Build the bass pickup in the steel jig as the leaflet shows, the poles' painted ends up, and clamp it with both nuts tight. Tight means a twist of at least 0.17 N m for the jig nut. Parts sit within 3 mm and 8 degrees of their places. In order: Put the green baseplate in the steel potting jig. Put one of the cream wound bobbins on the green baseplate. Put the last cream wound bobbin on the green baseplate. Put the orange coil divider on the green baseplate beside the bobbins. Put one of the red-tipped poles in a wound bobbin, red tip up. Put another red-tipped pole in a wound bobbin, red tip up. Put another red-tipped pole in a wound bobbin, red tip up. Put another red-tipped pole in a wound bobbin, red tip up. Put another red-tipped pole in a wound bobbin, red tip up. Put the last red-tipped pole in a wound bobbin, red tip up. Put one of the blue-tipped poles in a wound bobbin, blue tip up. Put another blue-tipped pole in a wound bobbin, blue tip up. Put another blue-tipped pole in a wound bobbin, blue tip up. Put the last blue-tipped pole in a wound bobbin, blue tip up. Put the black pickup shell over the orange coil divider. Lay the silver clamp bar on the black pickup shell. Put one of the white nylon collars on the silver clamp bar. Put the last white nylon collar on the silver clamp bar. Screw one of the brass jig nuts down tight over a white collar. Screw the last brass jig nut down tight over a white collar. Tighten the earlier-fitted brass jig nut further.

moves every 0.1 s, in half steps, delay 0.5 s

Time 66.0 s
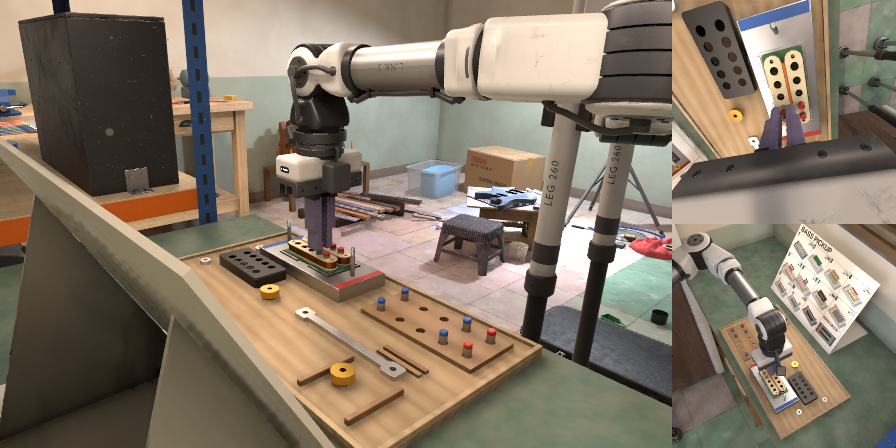C519 R493567418501600500576499565008e561501357

hold
R500502500500500500515
R500502500500500500508
hold
hold
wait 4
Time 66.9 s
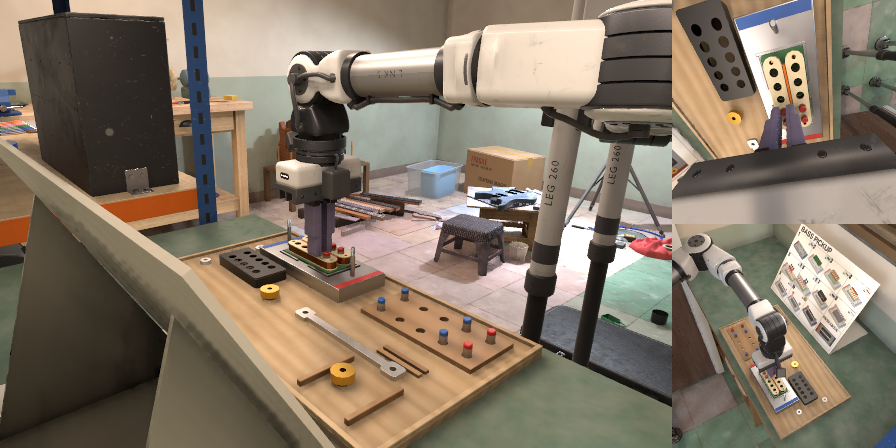C519 R493569418501600500576499565008e561502357

R502482498
R508464491
R526462466
R547470443e566496469
R560484427e585500464
R563494422e595502466
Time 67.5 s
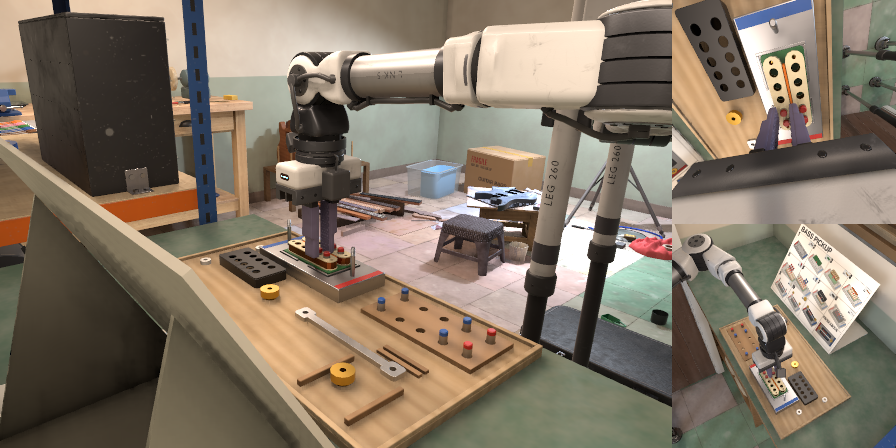C519 R493569418501600500576499565016e561502357

R565500420
R565500420
R565500420
R565502420
R563502420
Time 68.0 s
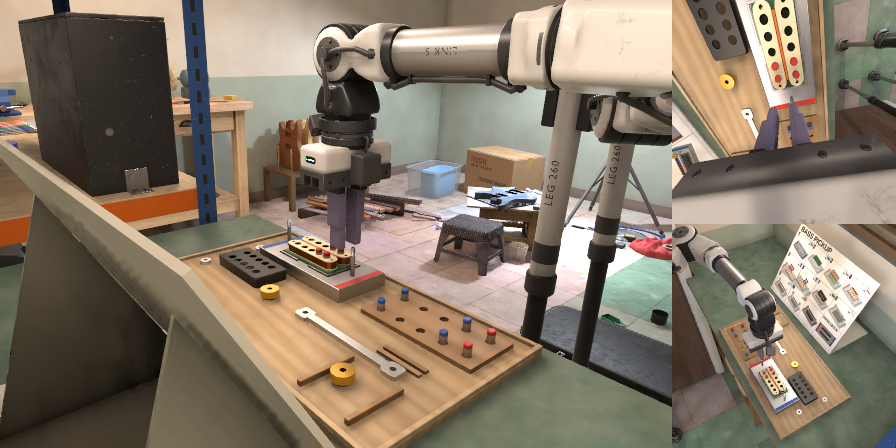C519 R503561405500600500576499565016e574500351

R563504422
R560518427
R552534434
R532542457
R514540480
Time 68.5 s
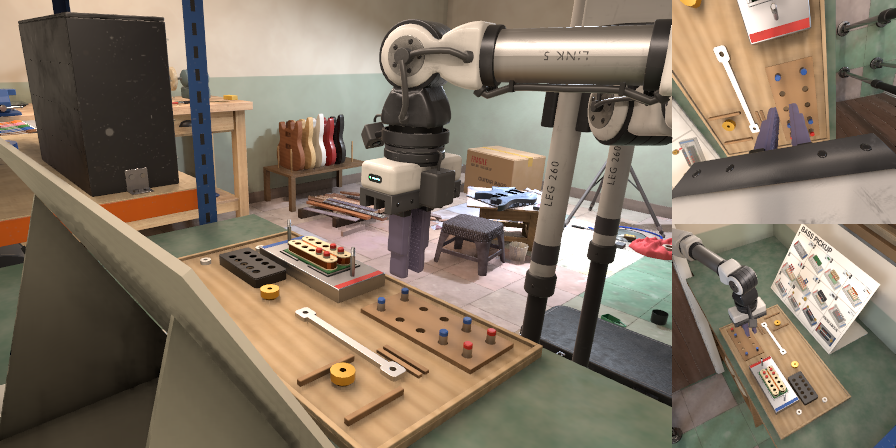C519 R520561383500600501576500565016e601501346

R505524495
R502508498
hold
hold
R498508502
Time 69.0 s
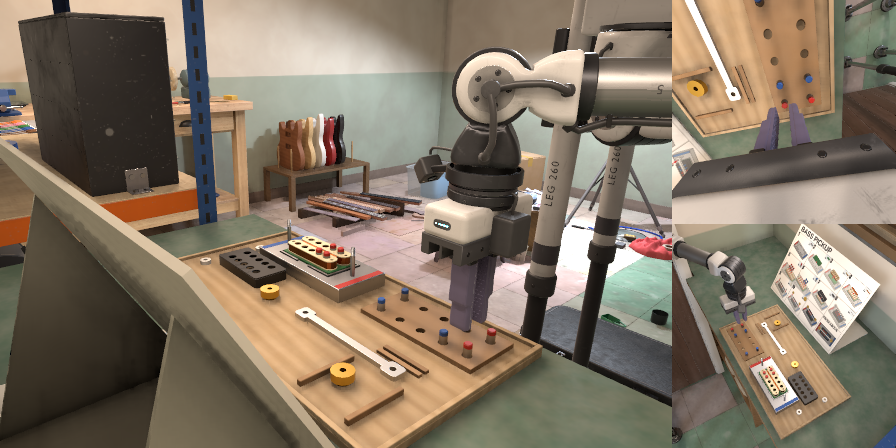C519 R533568368500600501576499565016e621506347

R500516502
R500518500
R500516500
R500512500
R500506500
hold
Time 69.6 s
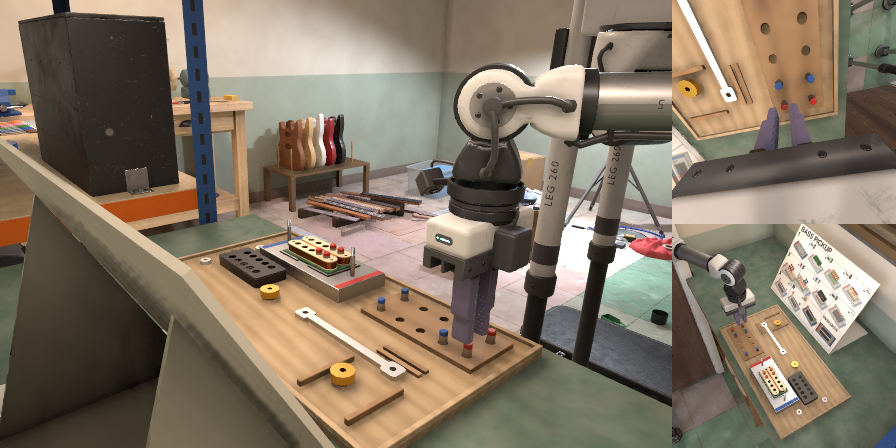C519 R533571367500600501576500565016e622508347

R500500500500500500484
hold
hold
hold
hold
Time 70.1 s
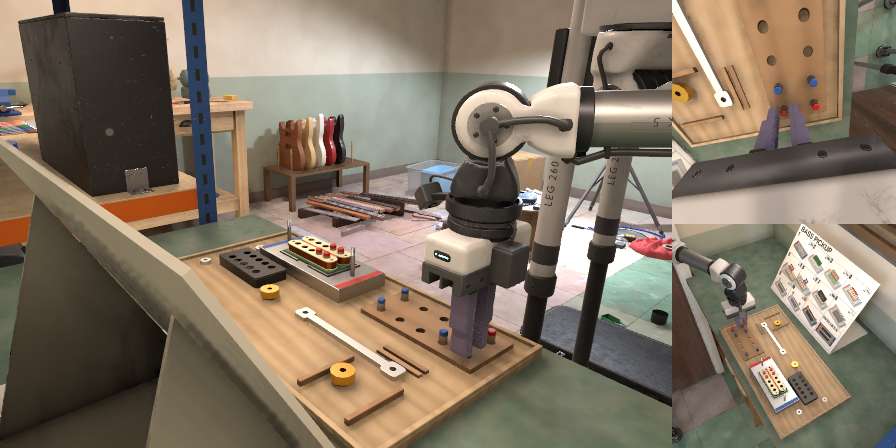C519 R533575368500600501576499565016e622509346

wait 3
R500478502
R497456506
R486434524
R472424544
R456440565
R445468582e411480497
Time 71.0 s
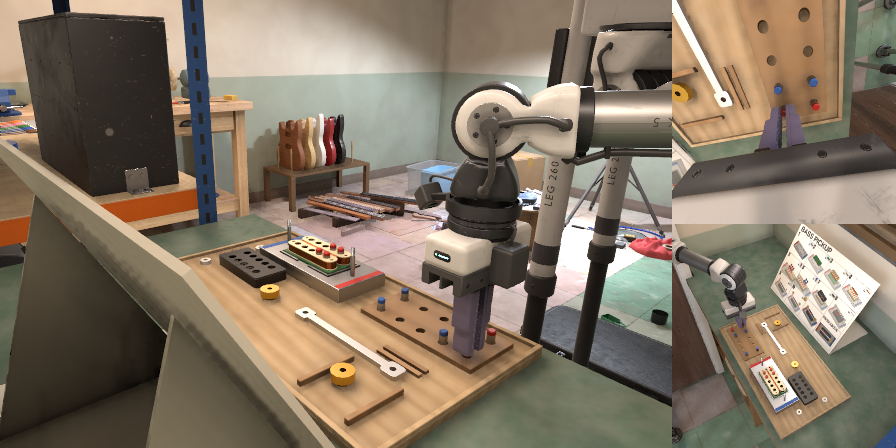C519 R533575368500600501576499565008e622509346

R439488591
R437496594
R437500594
R437500592
R437500592
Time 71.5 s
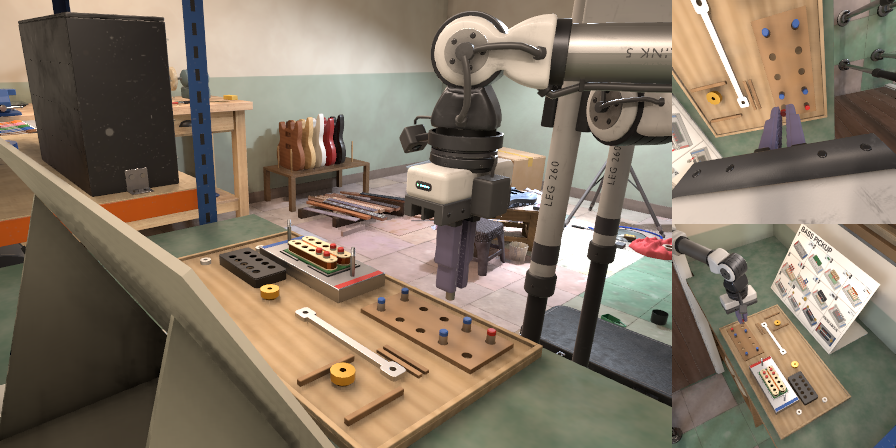C519 R527559376500600500576500565008e614501346

R437502594
R439508593
R444516586
R459526562
R475532536
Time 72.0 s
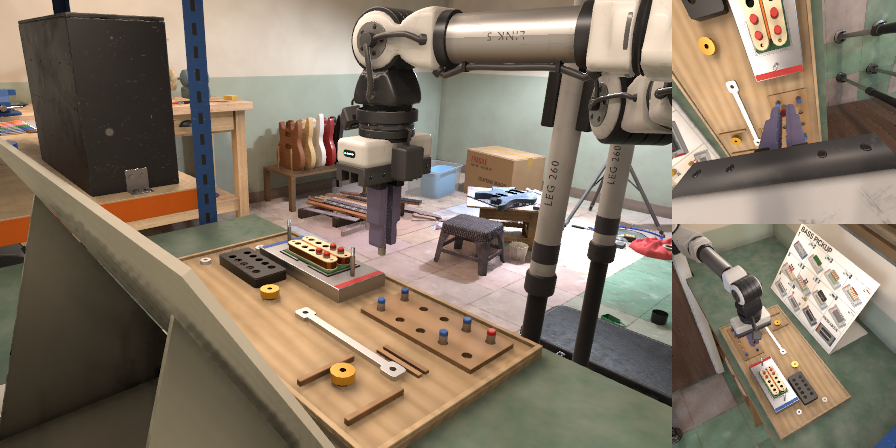C519 R511558401501600500576499565008e586497348

R489522514
R497508504
hold
hold
R500502500
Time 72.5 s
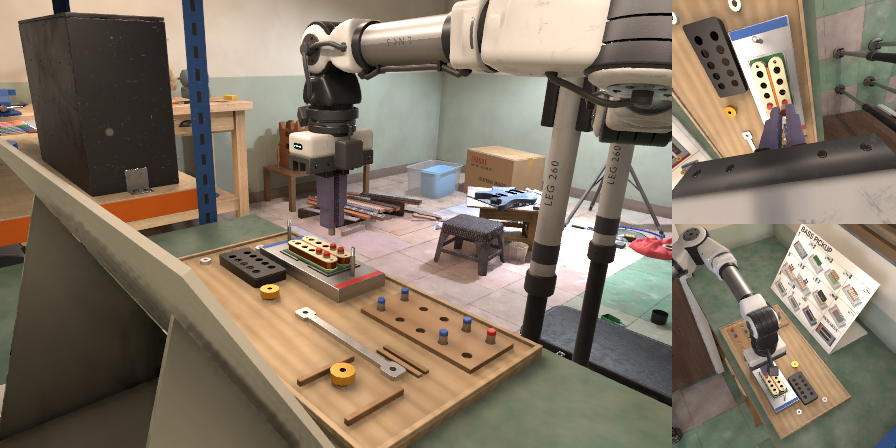C519 R496561423501600500576499565008e560496358

R500506500
R500510500
R500512500
R500514500
R500514500
R500514500
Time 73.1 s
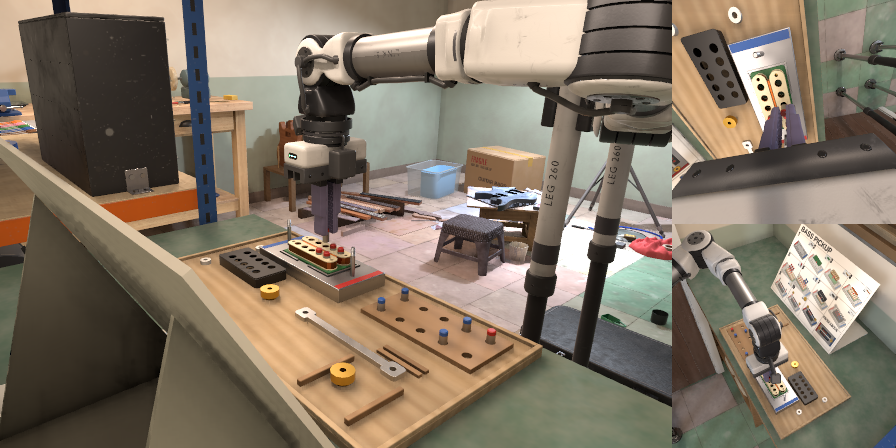C519 R495564425501600500576499565008e558498359

R500512500
hold
hold
R500500500500500500514
R500500500500500498508
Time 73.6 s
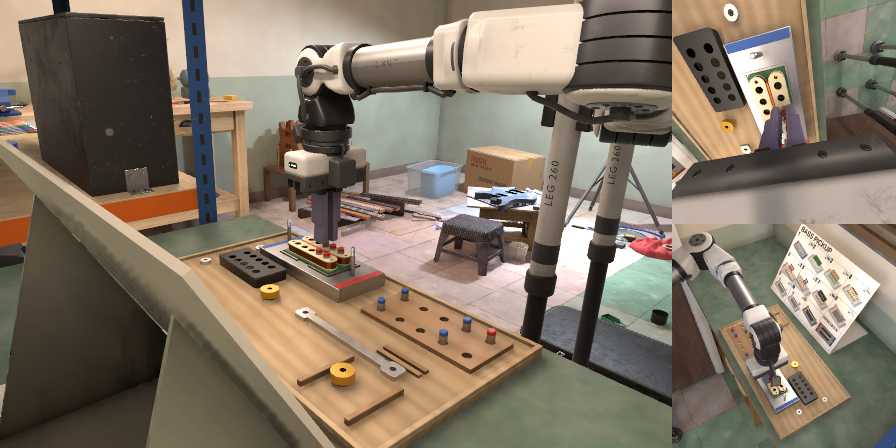C519 R495567425501600500576499565008e558499359

Re498512498
R500502500500500500500
hold
hold
hold
hold
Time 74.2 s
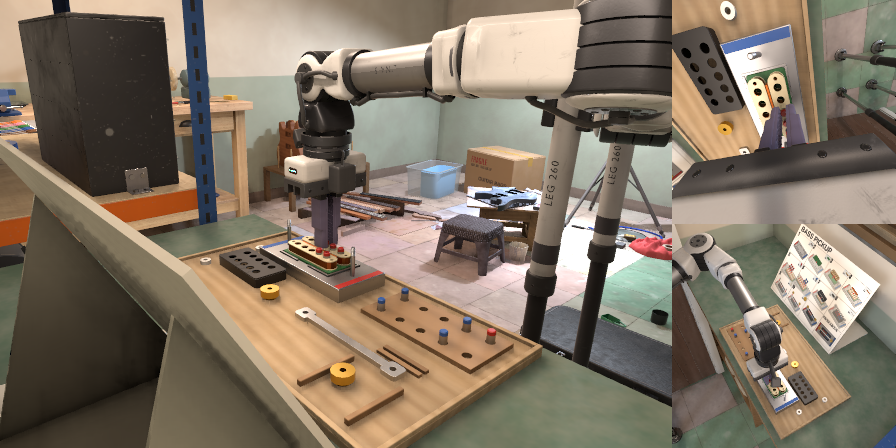C519 R495569425501600500576499565008e557500359

R503480496
R510464490
R533462465
R555472441
R568484425
R573494421
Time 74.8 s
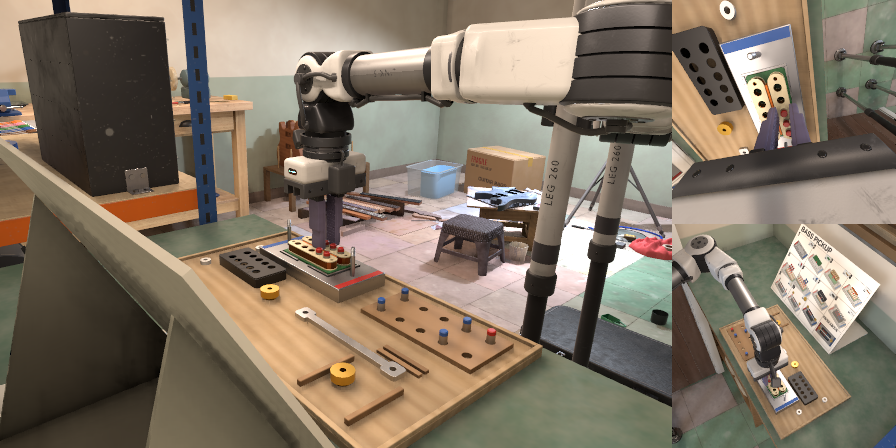C519 R495569425501600500576499565016e557502359

R573500421
R571500421
R571500421
R573500421
R573502421
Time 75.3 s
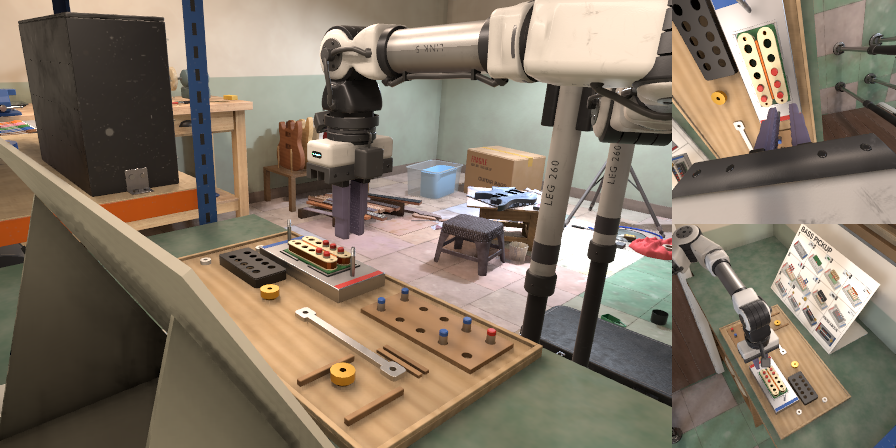C519 R505561414501600500576499565016e572498352

R570506423
R568518427
R560532433
R541542454500500500500
R520540477
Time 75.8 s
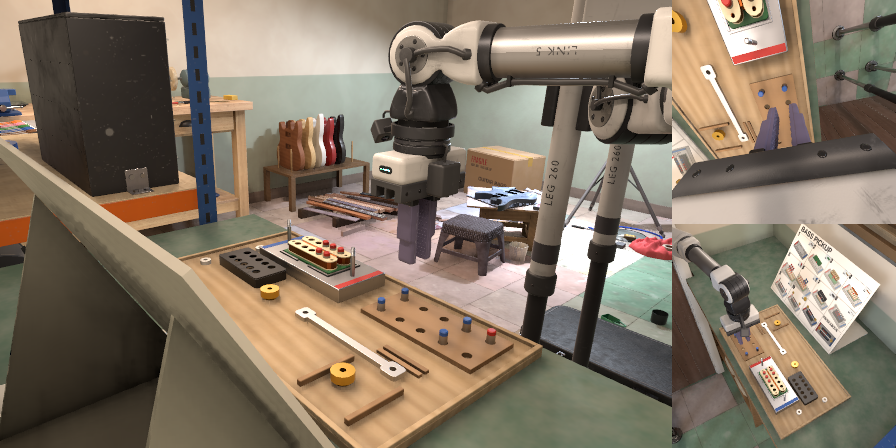C519 R524561393500600501576499565016e603499346

R507526493
hold
hold
hold
R498508500
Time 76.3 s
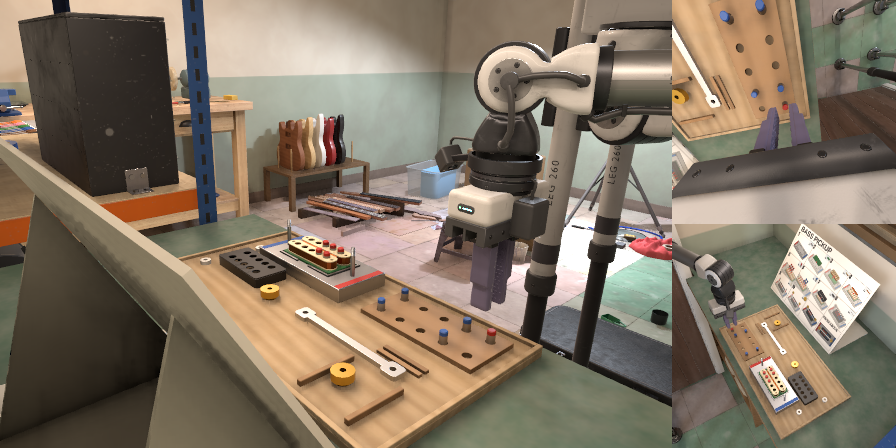C519 R540567375500600501576499565016e627505348

R498516500
R500518498
R500516498
R500510500
R500506500
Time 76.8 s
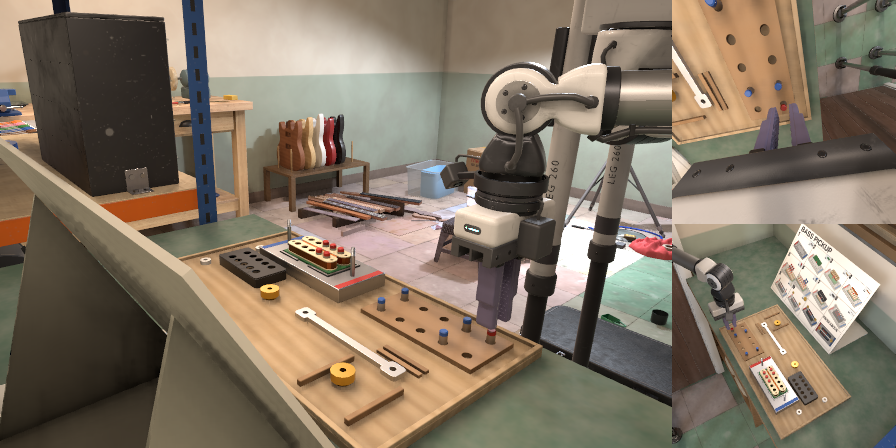C519 R541570374500600501576499565016e629506348

hold
hold
R500500500500500500484
hold
hold
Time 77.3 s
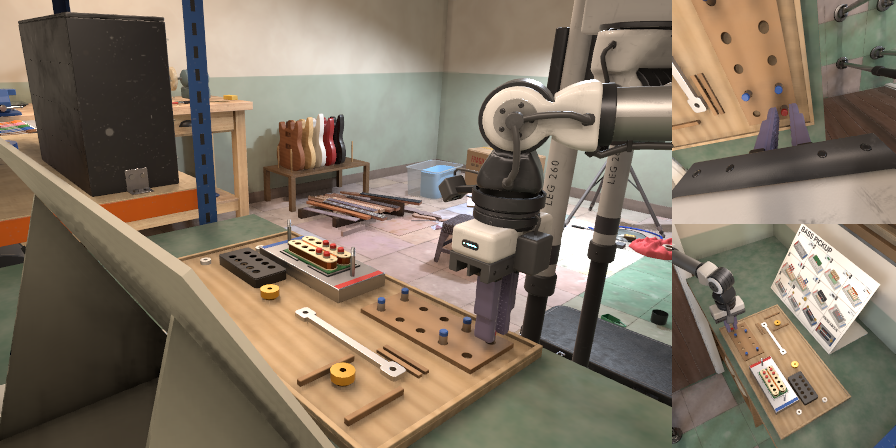C519 R541574374500600501576499565016e628508348

hold
hold
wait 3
R500478502
R495454505
R480434519
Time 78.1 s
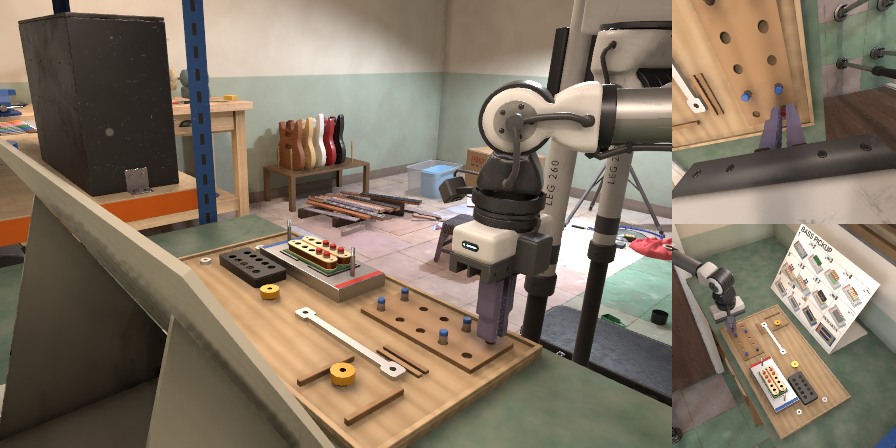C519 R541574374500600501576499565008e628508348

R461426536
R442442555
R425468568
R418488575
R416496575500500500500
R416500575e378498511
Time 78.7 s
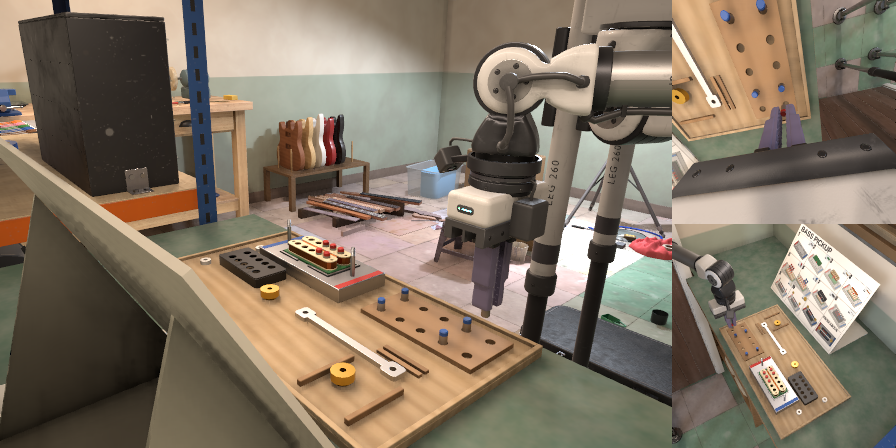C519 R538564377500600501576500565008e626504348

R417500577
R417500577
R418500575
R418508573
R423518568
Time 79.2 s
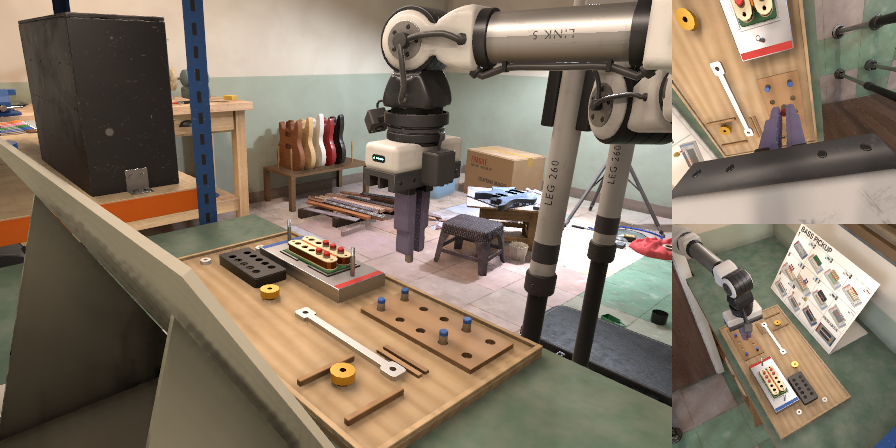C519 R518557395501600500576499565008e599496347

R444528551
R469532529
R486522512
hold
hold
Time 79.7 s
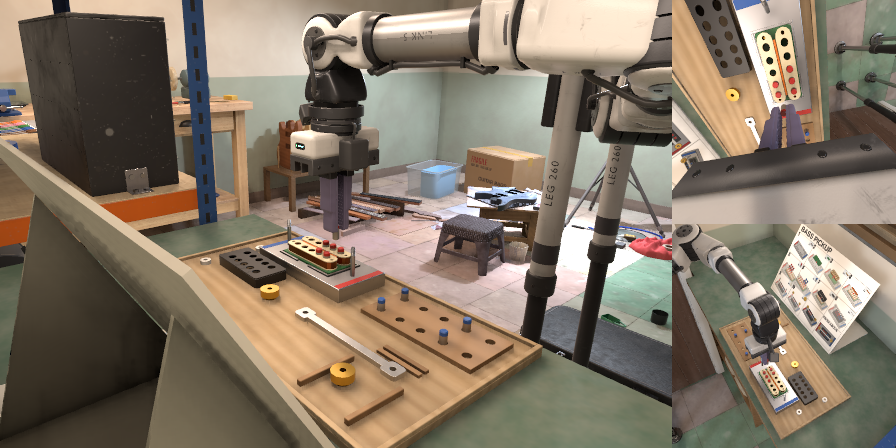C519 R496559415502600500576499565008e568496355

hold
R500502500
R500506500
R500512500
R500518500
R500520500
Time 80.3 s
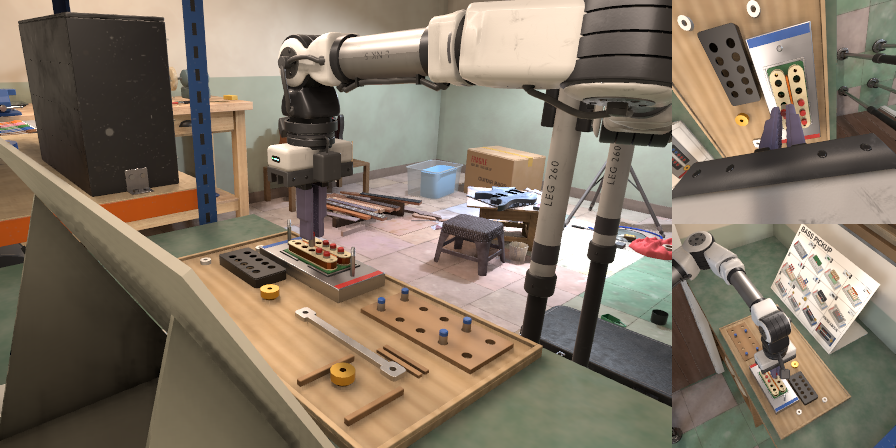C519 R490564421501600500576499565008e557498360

R500518500
R500510500
hold
hold
R500502500500500500514
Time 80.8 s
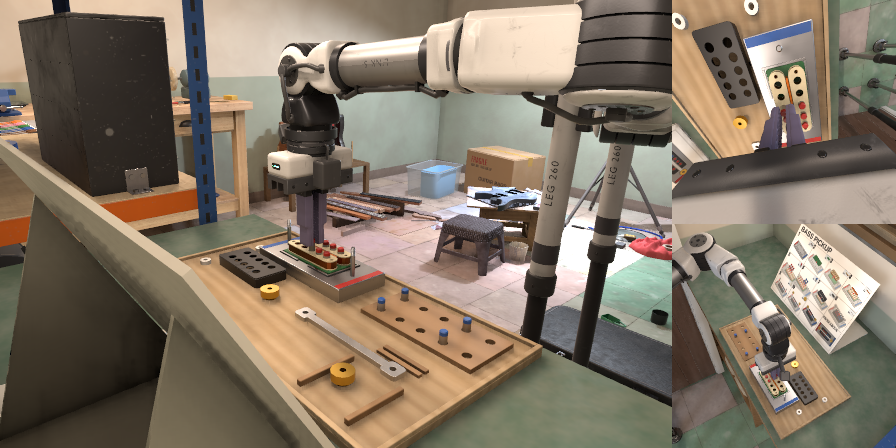C519 R490567421501600500576499565008e557500359

R500502500500500500508
hold
hold
hold
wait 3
R503480496
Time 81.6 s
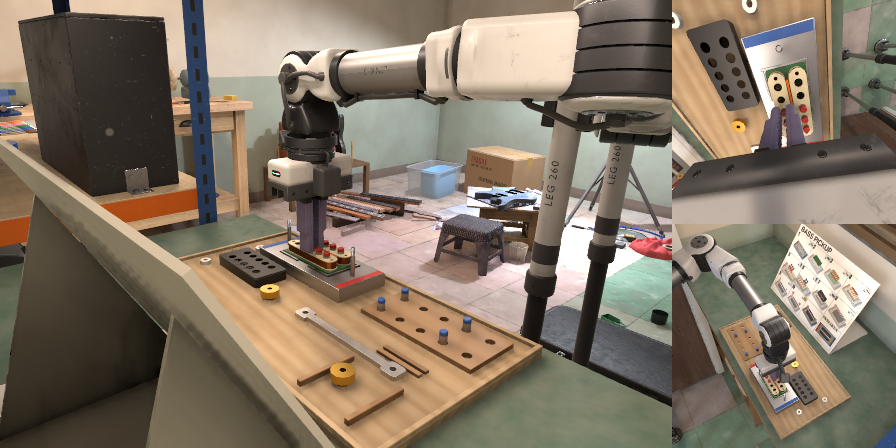C519 R490569421501600500576499565010e557501359

R510462488
R533460461
R555472432
R566486414
R569498411
R566516416
R560532425
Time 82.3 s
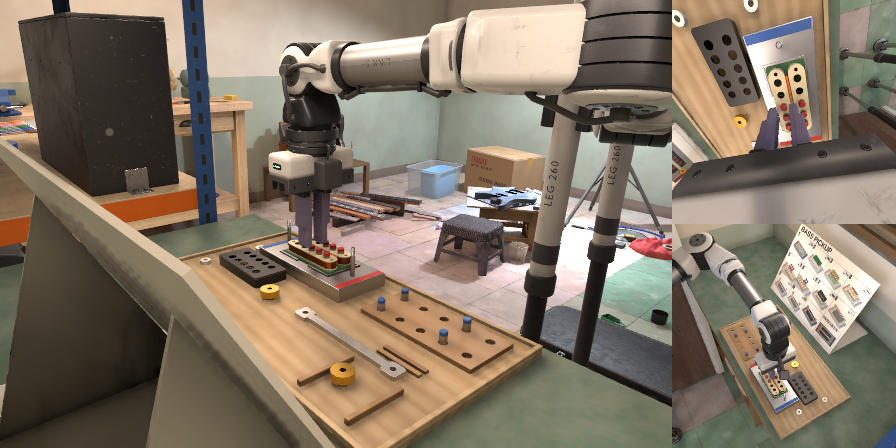C519 R491565420501600500576499565016e558499359

R540544448
R517544475
R505528493
hold
R500500500
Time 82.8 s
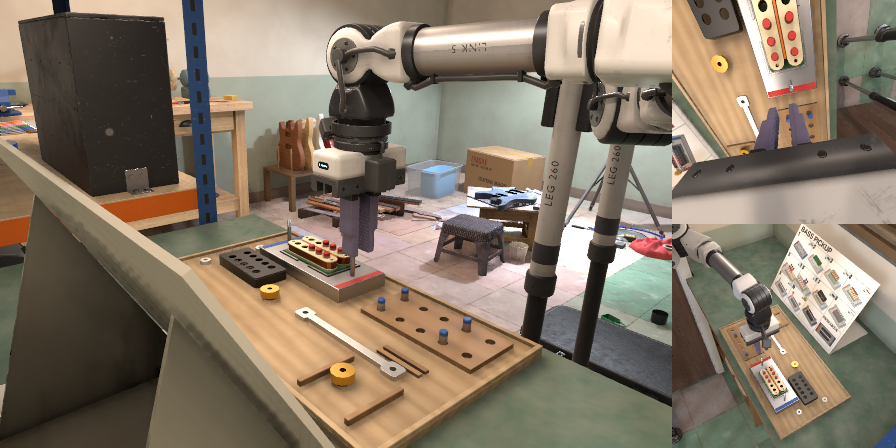C519 R507562399500600501576499565016e583498349

hold
R500502500
R500508500
R500514500
R500518500
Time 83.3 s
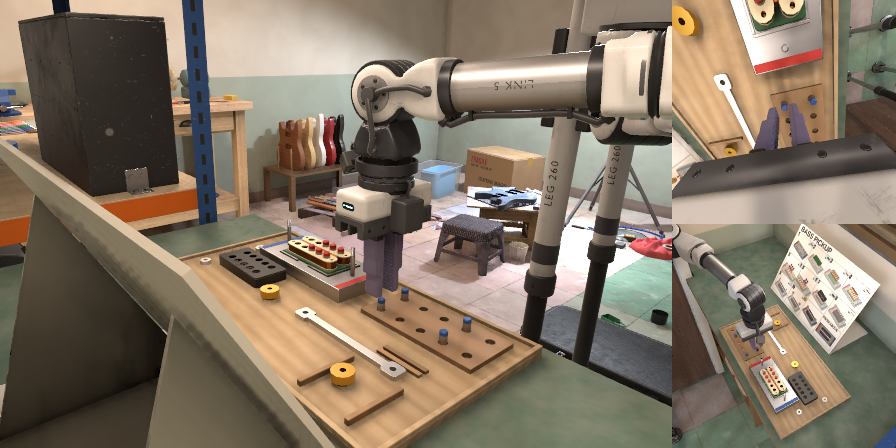C519 R513570392501600501576499565016e591502346

R500516500
R500510500
R500506500
hold
hold
R500500500500500500484
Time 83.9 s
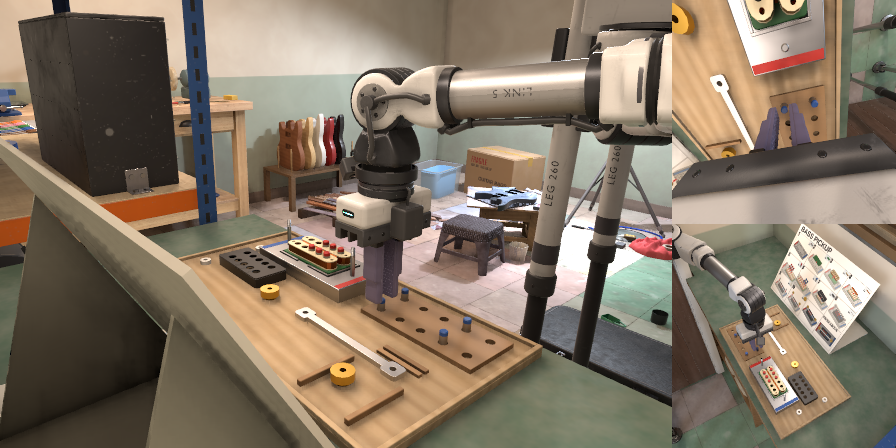C519 R513573392501600500576499565016e591503346

hold
hold
hold
hold
hold
R500480502
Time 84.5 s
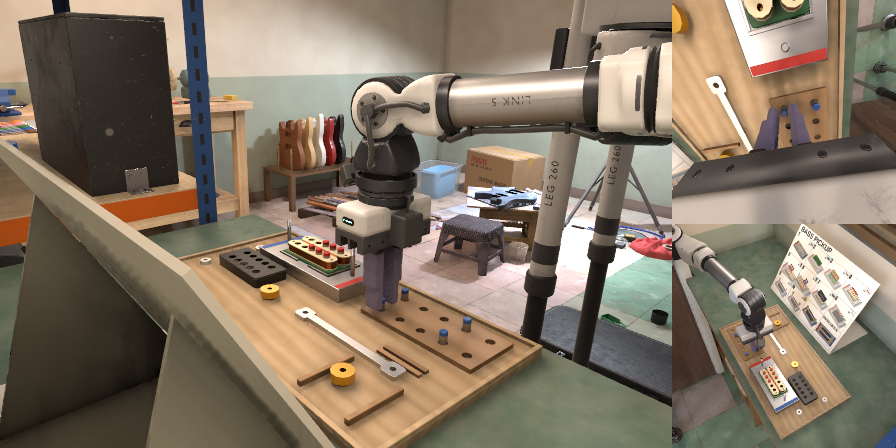C519 R513575392501600500576499565016e591504346

R497458506
R490436521
R479426539
R465440563e438474520
R453464581
R447486592
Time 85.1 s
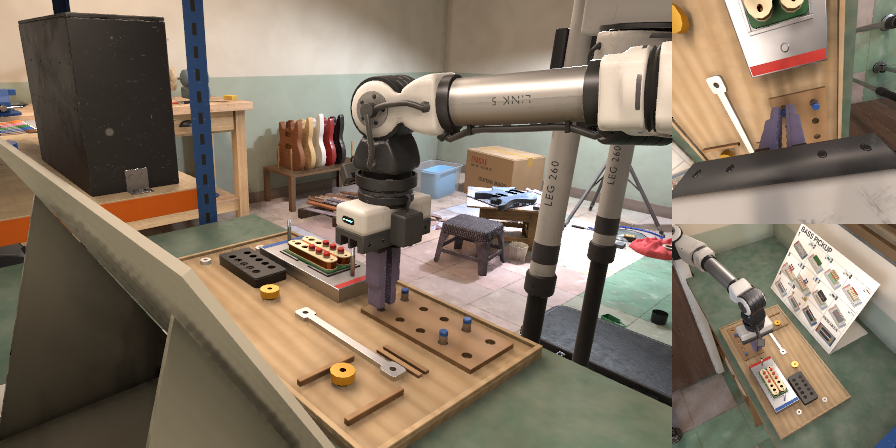C519 R513573392501600500576499565008e591503346

R447498594
R450508591
R451516583
R465528561
R480532535
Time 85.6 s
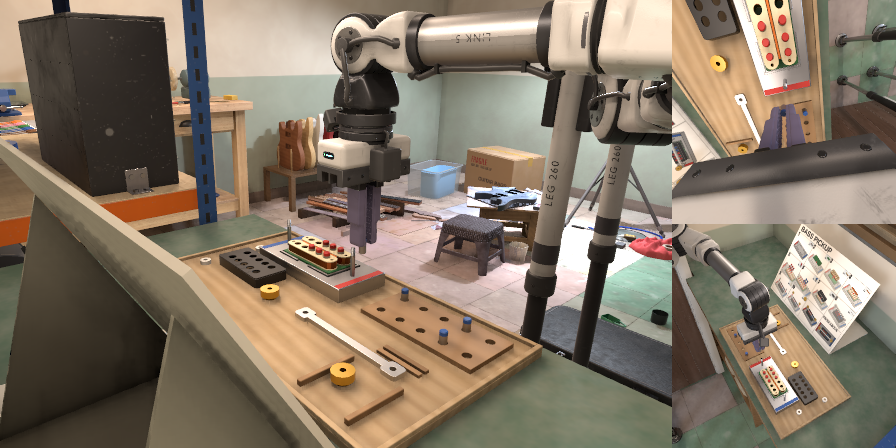C519 R506558404501600500576499565008e579496351

R494522513
hold
hold
hold
R500502498
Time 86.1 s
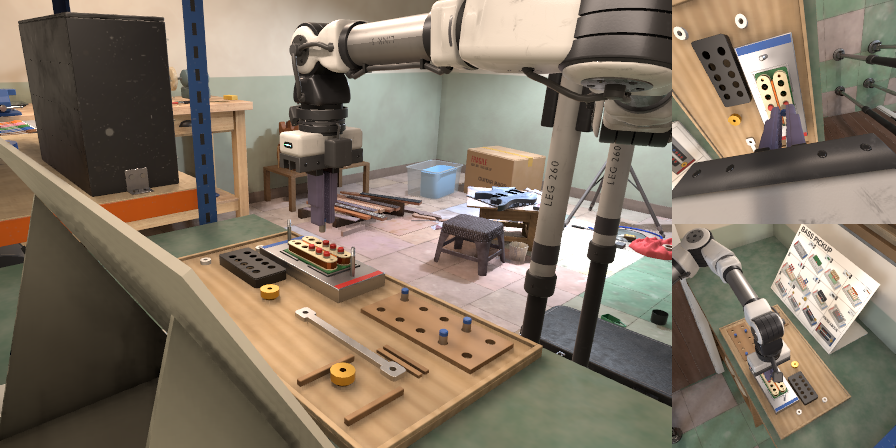C519 R493561427502600500576499565008e556496361

R500506498
R500510500
R500512500
R500514500
R500514500
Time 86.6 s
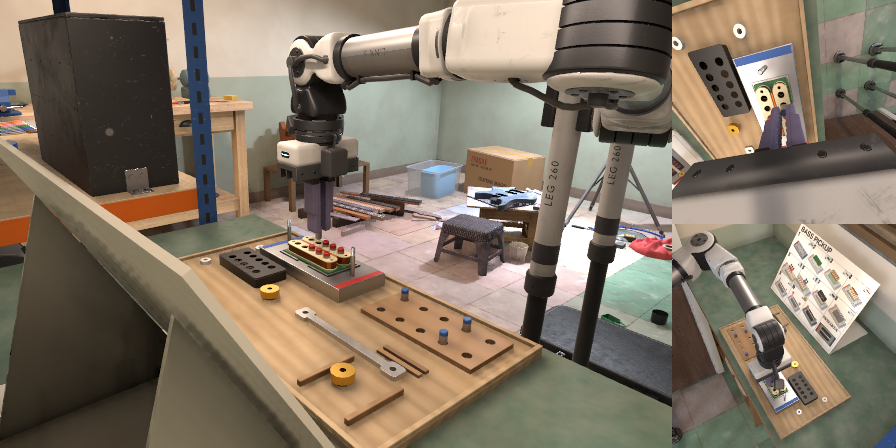C519 R492564428501600500576499565008e554497362

R500512500
R500510500
R500506500
hold
hold
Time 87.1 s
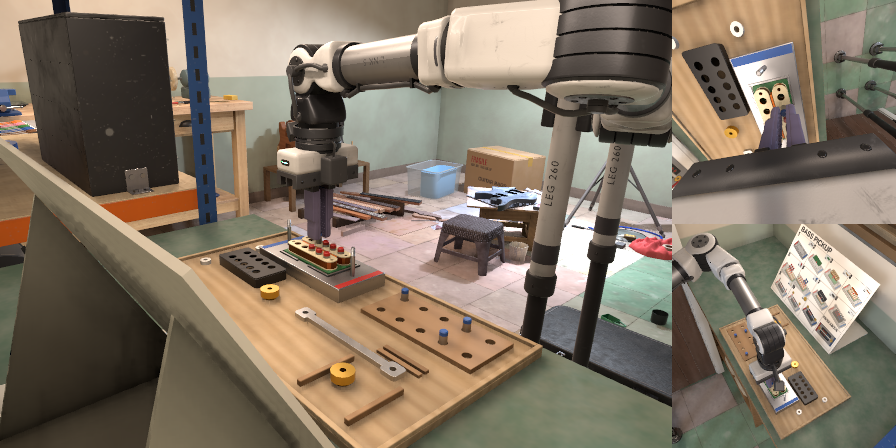C519 R492567428501600500576499565008e554498362

R500500500500500500515
R500500500500500500508
hold
hold
hold
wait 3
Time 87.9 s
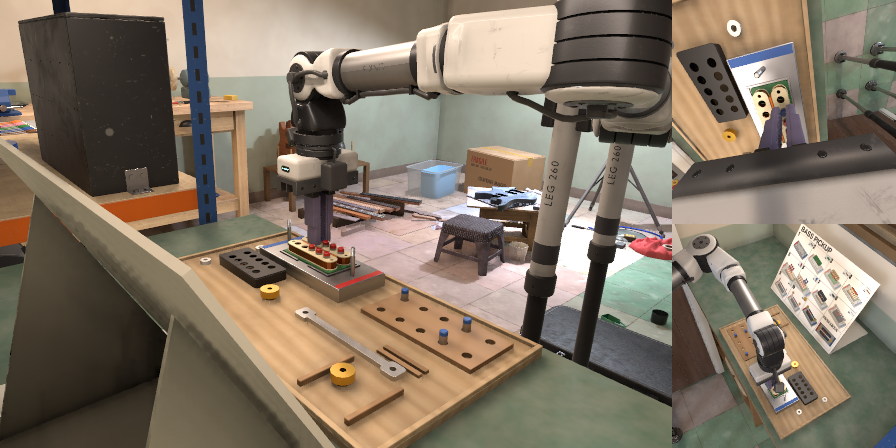C519 R492569428501600500576499565008e554499362

R500484498
R507470493
R527464472
R549470450
R564480434
R569492431
R569500429
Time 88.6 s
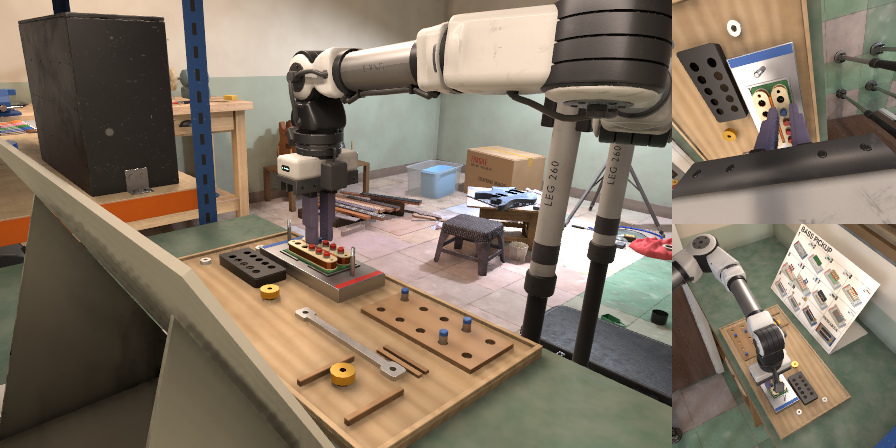C519 R492568428501600500576499565016e554499362

R567508429
R562522434
R555534443
R535540462e551528485
R517538483
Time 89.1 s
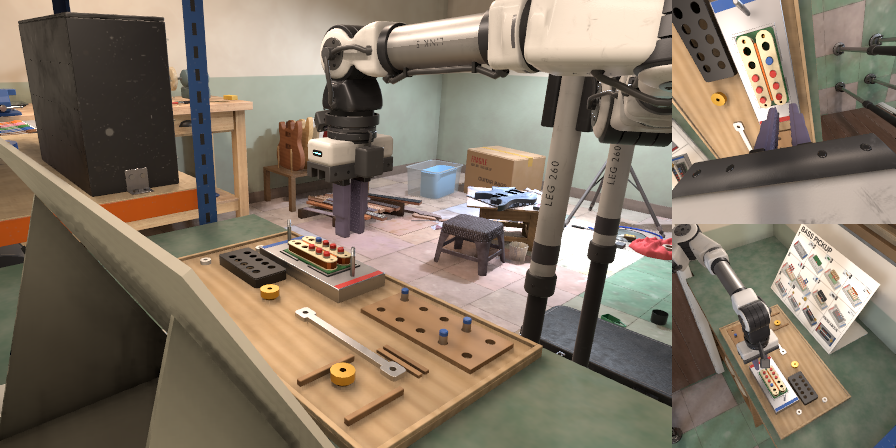C519 R505561415501600500576499565016e572495353

R505524495
hold
hold
hold
R500508500
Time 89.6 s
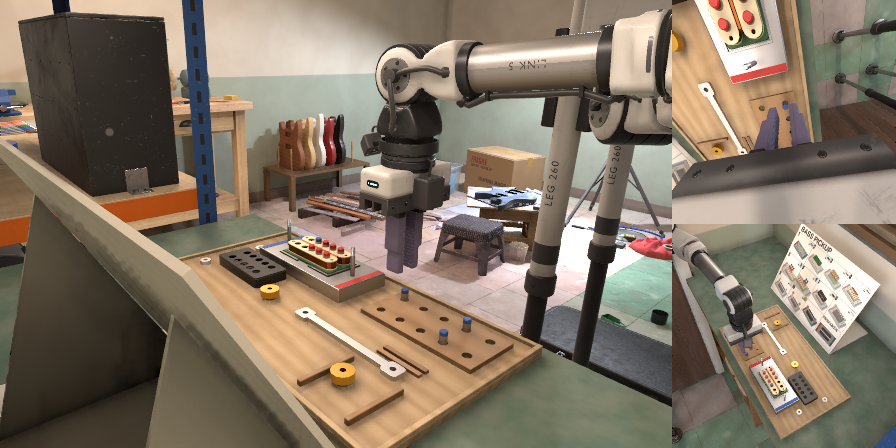C519 R520567399500600501576499565016e594500347

R500516500
R500518500
R500516500
R500510500
R500506500
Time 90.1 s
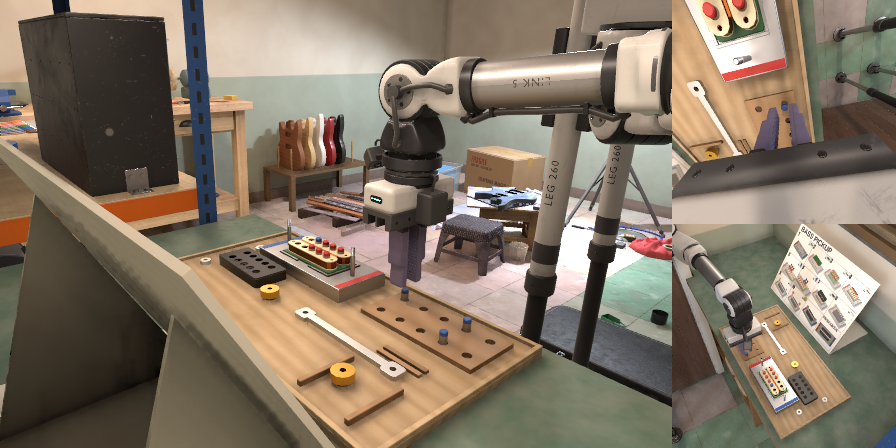C519 R520570399501600501576499565016e594501346

hold
hold
R500500500500500500484
hold
hold
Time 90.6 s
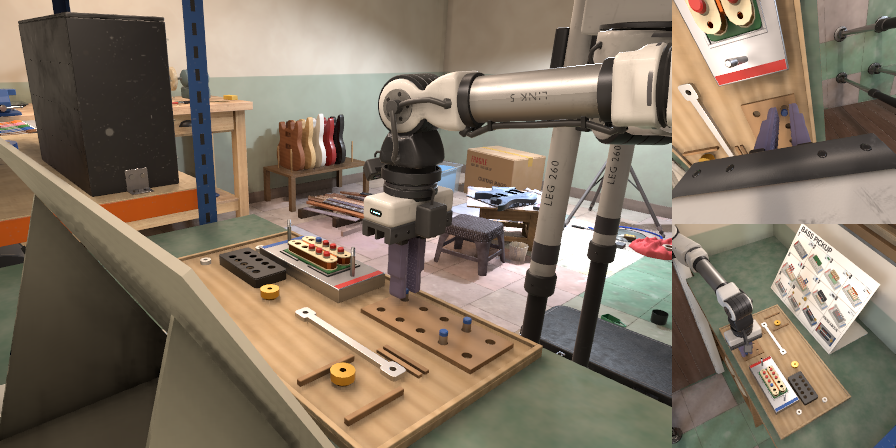C519 R521574399501600501576499565016e594503346

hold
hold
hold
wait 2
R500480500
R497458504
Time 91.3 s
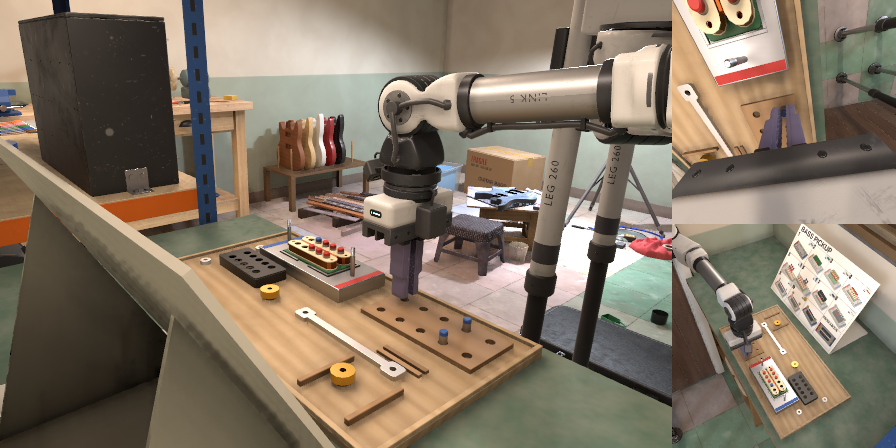C519 R521574399501600501576499565008e594503346

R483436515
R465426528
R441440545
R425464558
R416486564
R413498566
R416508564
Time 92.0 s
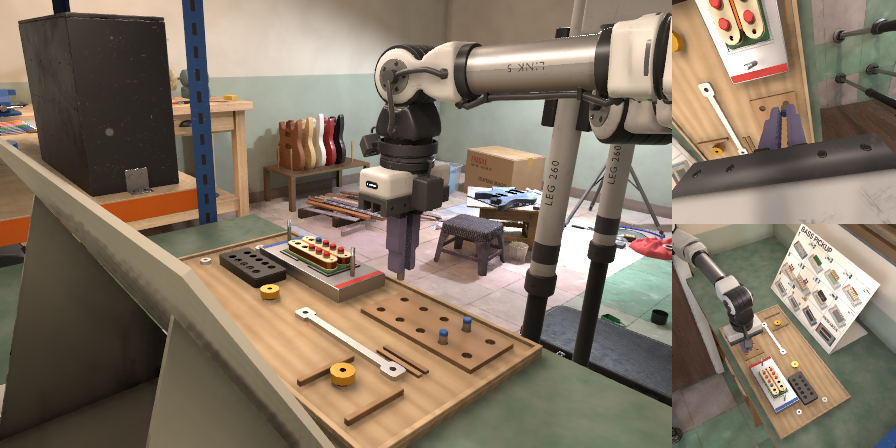C519 R518564401501600501576499565009e593499347

R423518559
R444530541
R468534523
R486522508
hold
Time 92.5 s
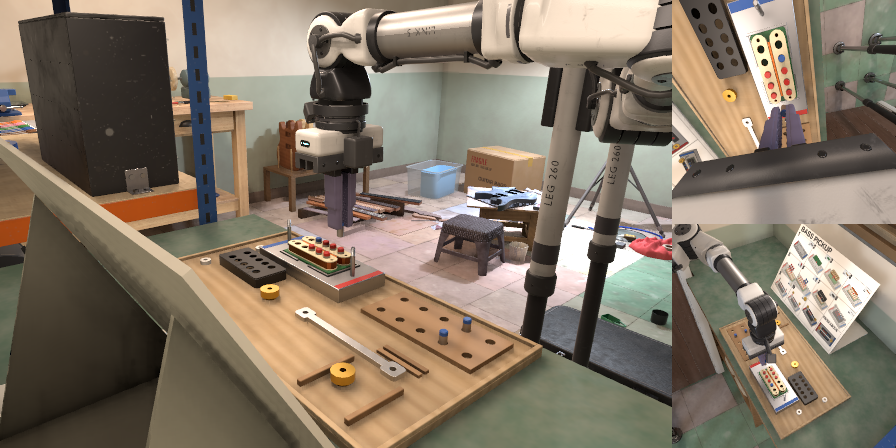C519 R498558416502600500576499565008e568494355

hold
hold
R500502500
R500506500
R500512500
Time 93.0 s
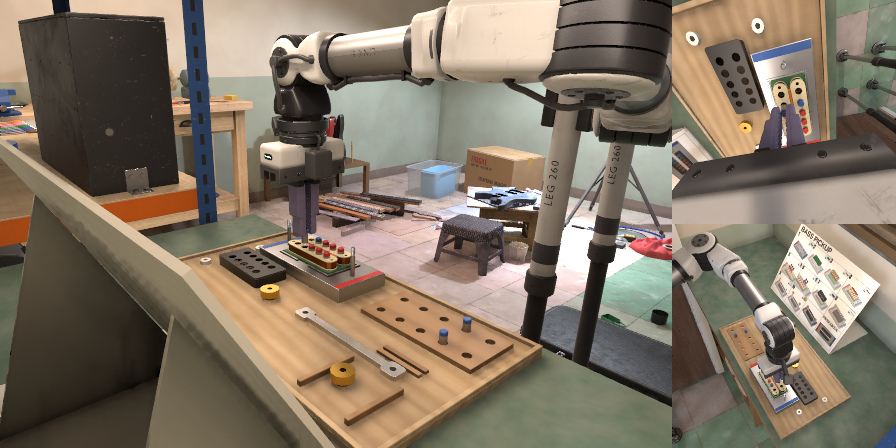C519 R487564424501600500576499565008e554497362

R500518500
R500520500
R500520500
R500512500
hold
hold
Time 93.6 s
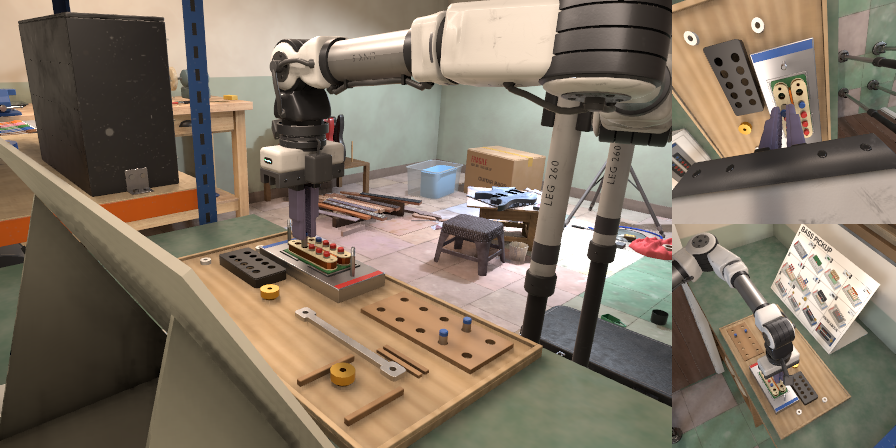C519 R487566424501600500576499565008e554498362

R500502500500500500514
R500502500500500500508
hold
hold
hold
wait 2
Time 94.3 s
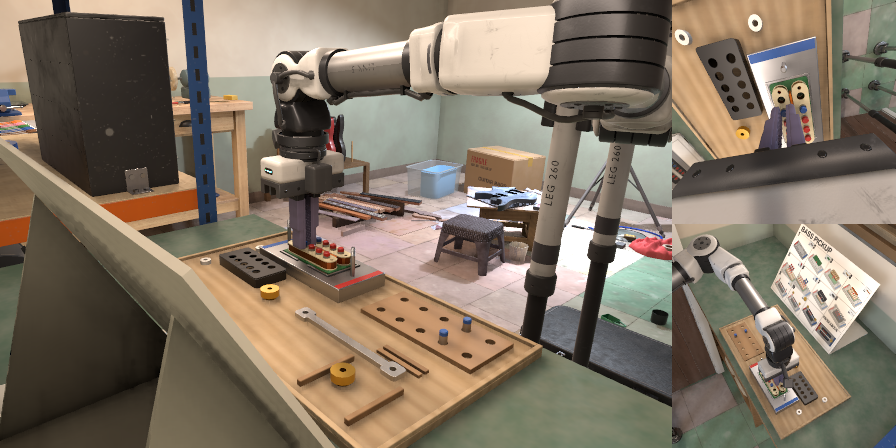C519 R487569424501600500576499565008e553499362

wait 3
R503482496
R508466489
R528462466
R549472442
R560484427
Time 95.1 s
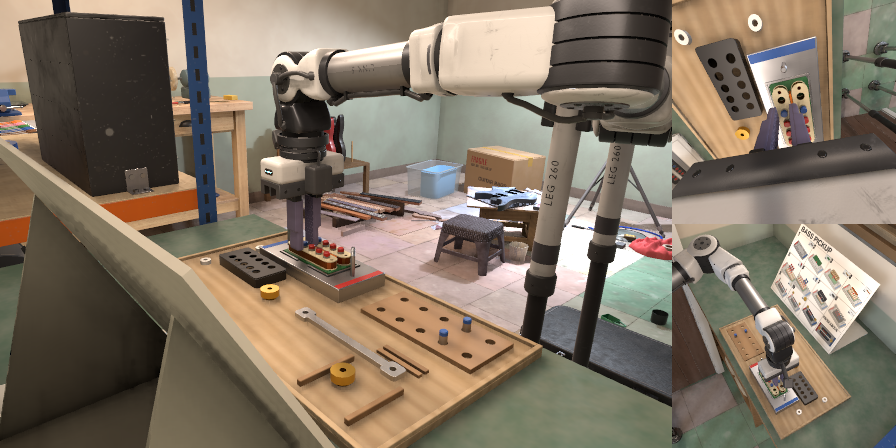C519 R487569424501600500576499565016e553499362

R563492422
R565498420e596506460
R565500420e597508466
R563500422e596510472
R563500420e597510479
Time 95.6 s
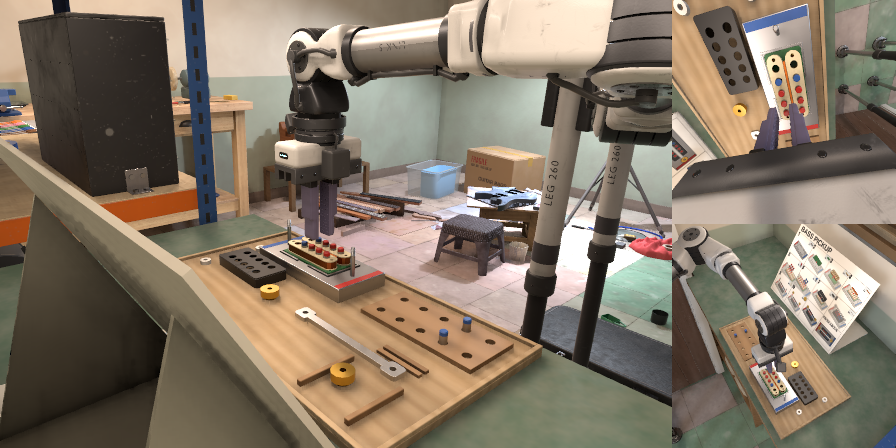C519 R494562415501600500576499565016e562496358

R565504420e598510485
R564508422e595508492
R560520427
R552532434
R534540455
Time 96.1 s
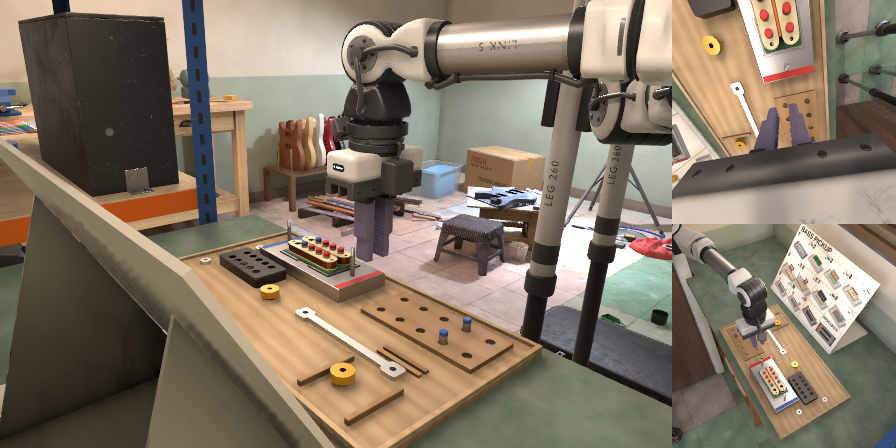C519 R511561394500600501576499565016e587497348

R518540479
R505524493500500500500
hold
hold
hold
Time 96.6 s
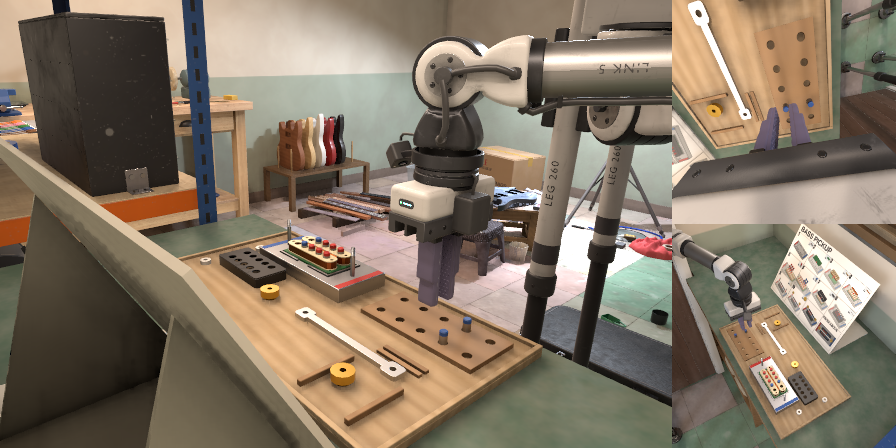C519 R527566375500600501576499565016e612501346

R500508500
R500516500
R500520500
R500516500
R500510500
R500506500
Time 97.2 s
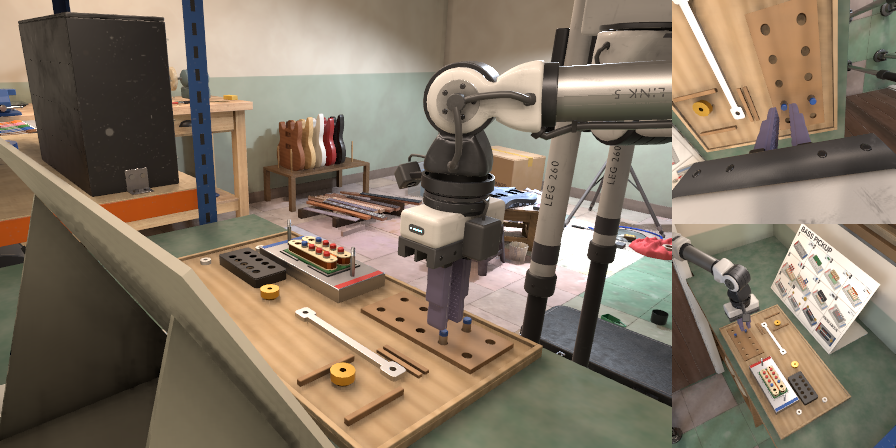C519 R528570374500600501576499565016e615503346

hold
hold
R500500500500500500484
hold
hold
